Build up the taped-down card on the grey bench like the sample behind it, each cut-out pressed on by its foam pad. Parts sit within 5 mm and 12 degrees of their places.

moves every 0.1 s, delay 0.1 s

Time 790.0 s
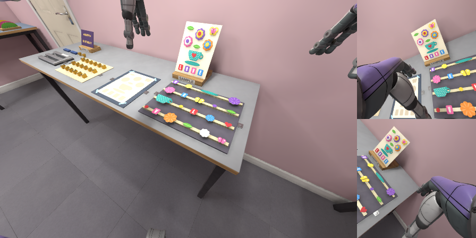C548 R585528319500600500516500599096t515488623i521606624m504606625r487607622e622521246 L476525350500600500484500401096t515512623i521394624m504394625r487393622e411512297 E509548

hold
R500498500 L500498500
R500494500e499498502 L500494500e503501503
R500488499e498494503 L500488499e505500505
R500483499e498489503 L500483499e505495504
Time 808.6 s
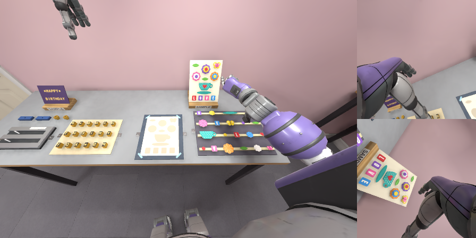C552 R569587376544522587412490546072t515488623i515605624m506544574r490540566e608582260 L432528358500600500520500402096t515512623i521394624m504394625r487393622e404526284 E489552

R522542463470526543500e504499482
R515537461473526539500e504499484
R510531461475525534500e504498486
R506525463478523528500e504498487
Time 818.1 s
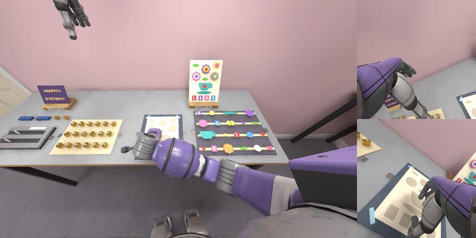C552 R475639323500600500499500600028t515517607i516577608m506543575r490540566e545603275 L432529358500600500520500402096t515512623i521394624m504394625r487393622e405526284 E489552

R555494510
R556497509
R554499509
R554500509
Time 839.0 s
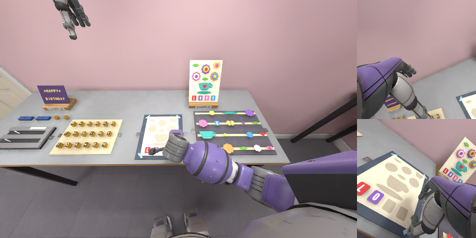C552 R500637320500600500501500600027t516517606i516576608m506544574r490541566e568603270 L432528358500600500520500402096t515512623i521394624m504394625r487393622e405526284 E489552

R555500501e553481489
R554501501e552476488
R554502501
R553505501
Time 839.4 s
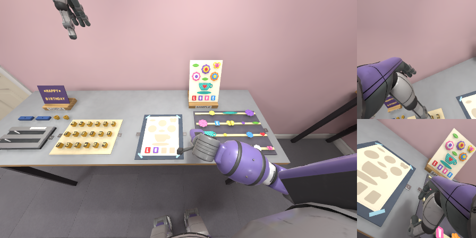C552 R523637320500600500500500600027t516517606i516576608m506544574r490541566e590595265 L432528358500600500520500402096t515512623i521394624m504394625r487393622e405526284 E489552

R552507501500499500500
R546509500
R538511500
R526513500
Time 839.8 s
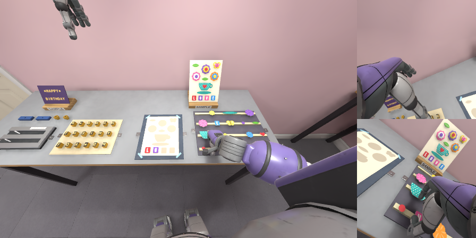C552 R544640320500600500499500600027t516518606i516576608m506544574r490541566e608581259 L432529358500600500520500402096t515512623i521394624m504394625r487393622e404526284 E489552

R517512500
R508508500
Re502497503
hold
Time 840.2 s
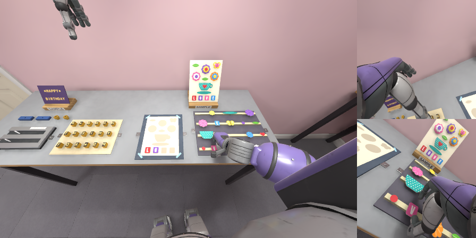C552 R550644320500600500499500600027t516518606i516576608m506544574r490541566e613576257 L432529358500600500520500402096t515512623i521394624m504394625r487393622e405526284 E489552

hold
R500507499
R500514499
R500514499
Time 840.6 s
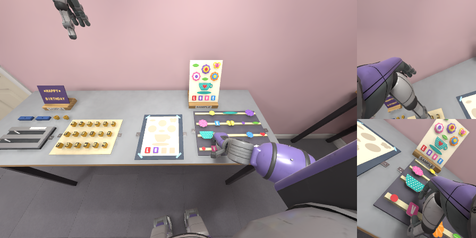C552 R550646320500600500499500600027t516518606i516576608m506544574r490541566e613576258 L432528358500600500520500402096t515512623i521394624m504394625r487393622e405526284 E489552

R499508500
R499504500
hold
hold
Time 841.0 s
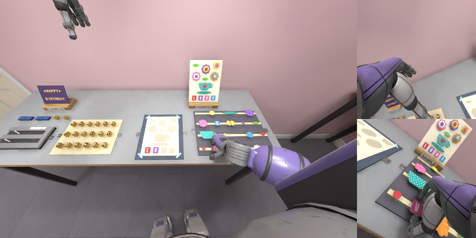C552 R550649320500600500499500600027t516518606i516576608m506544574r490541566e612578257 L432528358500600500520500402096t515512623i521394624m504394625r487393622e405526284 E489552

Rt500503500i500497500
Rt501508500i501492500
Rt502511500i502488500
Rt501510500i501489500
Rt501505500i501495500
Rt499496499i500498499
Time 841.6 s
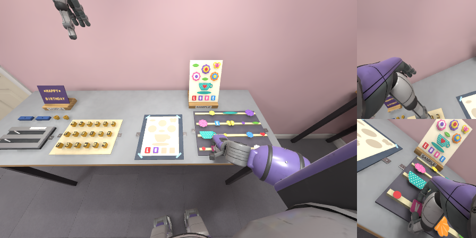C552 R550649320500600500499500600016t517524607i517568609m506544574r490541566e612578257 L432528358500600500520500402096t515512623i521394624m504394625r487393622e405526284 E489552

Rt500498498i501497497m500500497r500500497
R500498499
R499492499t500504499i500496499m500500497
R495486500t500504499i500497500m500500497r500500497
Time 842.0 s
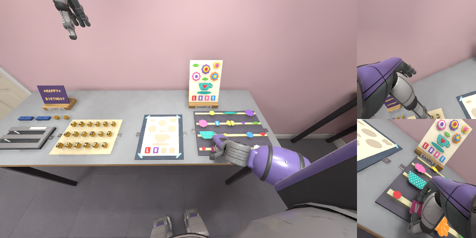C552 R550649320500600500499500600018t516522606i518566607m506544573r490541564e612578257 L432528358500600500520500402096t515512623i521394624m504394625r487393622e405526284 E489552

R489483501m500500497
R479483500t500502499m500500497r500500497
R469484500i501495498m500500497r500501498
R457486500
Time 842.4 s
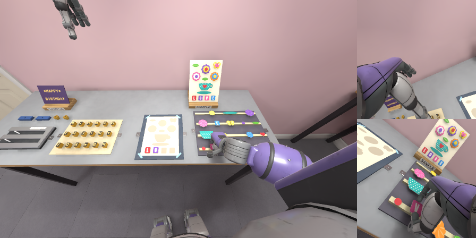C552 R545642320500600500499500600017t517524607i517567608m506544568r490541561e610579258 L432528358500600500520500402096t515512623i521394624m504394625r487393622e405526284 E489552

R449489500
R445492499e453534515
R446495499e452528516
R445499499
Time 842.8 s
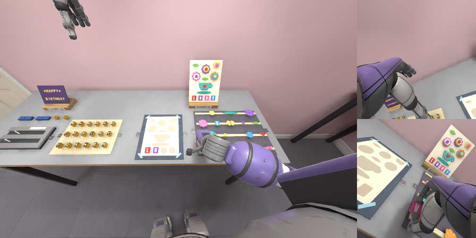C552 R525638319500600500499500600017t517524607i517567608m506544566r490542559e595593263 L432528358500600500520500402096t515512623i521394624m504394625r487393622e405526284 E489552

R446503499
R445506500
R447509500
R453512499e457508507
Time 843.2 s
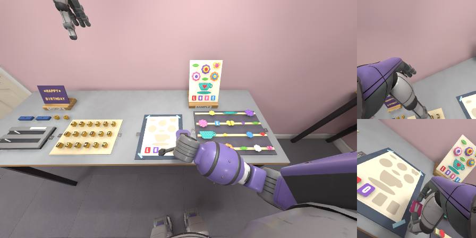C552 R502638319500600500499500600017t517524607i517567608m506544566r490542559e573602268 L432529358500600500520500402096t515512623i521394624m504394625r487393622e405526284 E489552

R464514499
R475516500
R484516499
R493510499
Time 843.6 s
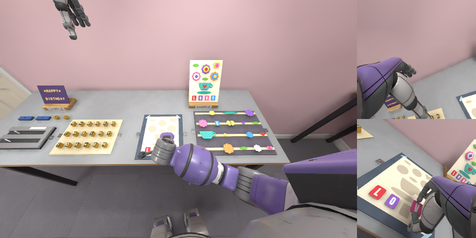C552 R487643319500600500499500600017t517524607i517567608m506544566r490542559e558605270 L432529358500600500520500402096t515512623i521394624m504394625r487393622e405526284 E489552

R498504500
hold
hold
R500507500500497500500
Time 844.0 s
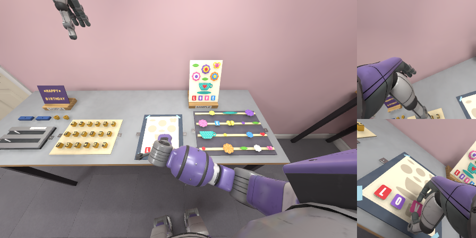C552 R484647319500600500499500600017t517524607i517567608m506544566r490542559e556605269 L432528358500600500520500402096t515512623i521394624m504394625r487393622e405526284 E489552

R500513500500494500500
R500513500
R500509500
R500507500
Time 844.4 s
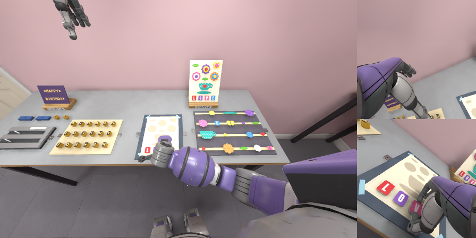C552 R484651319500600500494500600017t517524607i517567608m506544566r490542559e557605269 L432528358500600500520500402096t515512623i521394624m504394625r487393622e404526284 E489552

R500506500
hold
hold
hold
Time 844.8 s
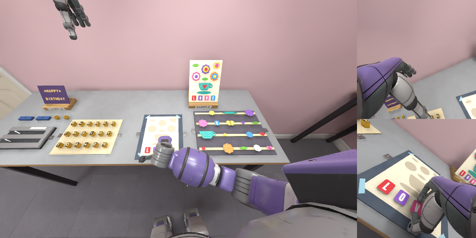C552 R484652320500600500494500600017t517523607i517567607m506544566r490542559e557605269 L432529358500600500520500402096t515512623i521394624m504394625r487393622e404526284 E489552

hold
Rt499501499i500497499
Rt500501500i500499500
Rt500499500i500501500
Rt500498500
Rt500497500i500502500
Rt500497500i500503500
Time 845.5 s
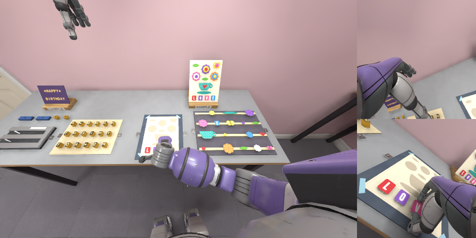C552 R484652319500600500494500600018t517523606i517568607m506544566r490542559e557605269 L432529358500600500520500402096t515512623i521394624m504394625r487393622e405526284 E489552

Rt499496501i499505501
Rt499496501i499505501
Rt499496501i499505501
hold
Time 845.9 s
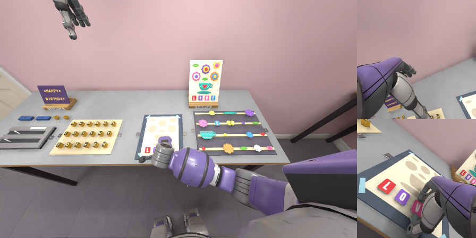C552 R484653319500600500494500600023t516519606i517571607m506544566r490542559e557605269 L432528358500600500520500402096t515512623i521394624m504394625r487393622e405526284 E489552

Rt500497501
hold
Rt501500500i500502501m500500508r500499507
Rt500502499i500498500
Rt500505499i500495499m500500504r500499503
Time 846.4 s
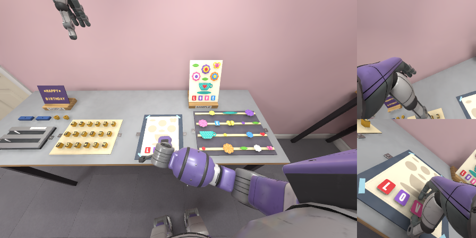C552 R484652319500600500494500600026t516518607i516574607m506544566r490542559e557605269 L432528358500600500520500402096t515512623i521394624m504394625r487393622e405526284 E489552

Rt500506499i501494499m500500497r500500497
R500497499t500503500i500498500m500500497r500500498
R501491500t500498501i499503501m500500501r500500501
R505483503t500495501i499507501m500500504r500500503
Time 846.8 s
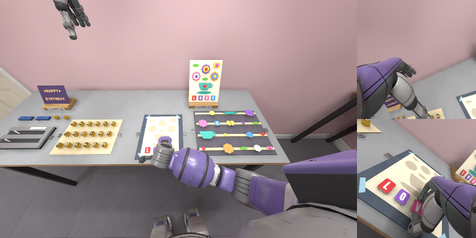C552 R484652319500600500494500600018t516523606i517569606m506543570r490540563e557605269 L432528358500600500520500402096t515512623i521394624m504394625r487393622e405526284 E489552

R510478506r500500503e510496508
R519477511e516494510
R527479515500501500500e522493510
R537482520
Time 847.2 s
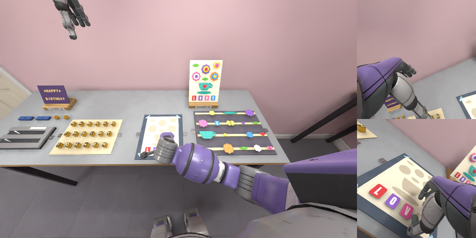C552 R487645321500600500494500600026t516519607i516575607m506543574r490540566e561604271 L432528358500600500520500402096t515512623i521394624m504394625r487393622e405526284 E489552

R545485524
R549489526500501500500
R549494526
R547498525e536482503
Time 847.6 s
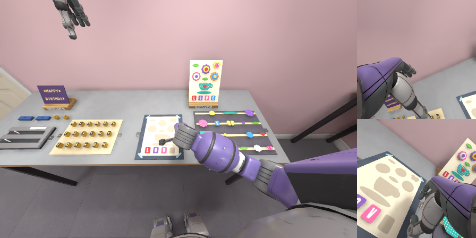C552 R506638331500600500495500600027t516518607i516576607m506543574r490540566e575599274 L432528358500600500520500402096t515512623i521394624m504394625r487393622e405526284 E489552

R548498526500501500500e536480503
R549499526e533479502
R549501526500501500500e530480500
R549501526e527480500
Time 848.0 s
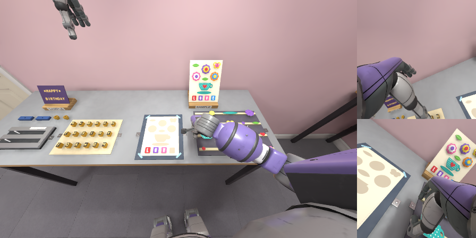C552 R526637341500600500496500600027t516518607i516576607m506543574r490540566e590591274 L432528358500600500520500402096t515512623i521394624m504394625r487393622e405526284 E489552

R547503525500501500500e523481500
R547504526e520481500
R546506525500501500500e516483501
R542509522
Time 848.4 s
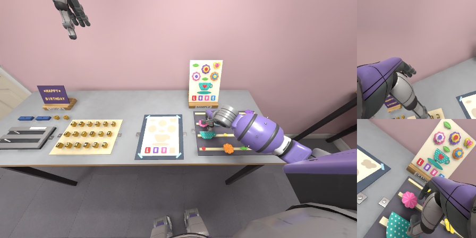C552 R546638352500600500497500600027t516518607i516576607m506543574r490540566e600583275 L432528358500600500520500402096t515512623i521394624m504394625r487393622e405526284 E489552

R534512517
R522512512501501500500
R514512507
R506508503
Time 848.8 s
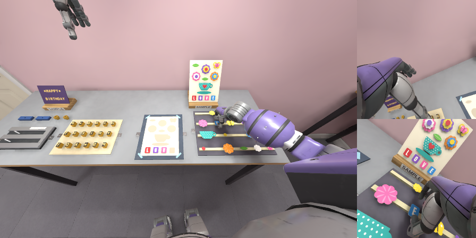C552 R560642360500600500499500600027t516518607i516576607m506543574r490540566e603579275 L432528358500600500520500402096t515512623i521394624m504394625r487393622e404526284 E489552

hold
hold
hold
R499507499
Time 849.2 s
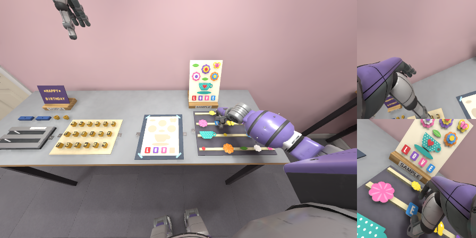C552 R562644361500600500499500600027t516518607i516576607m506543574r490540566e603580275 L432528358500600500520500402096t515512623i521394624m504394625r487393622e405526284 E489552

R499514499
R500514499
R500508500
R500504501
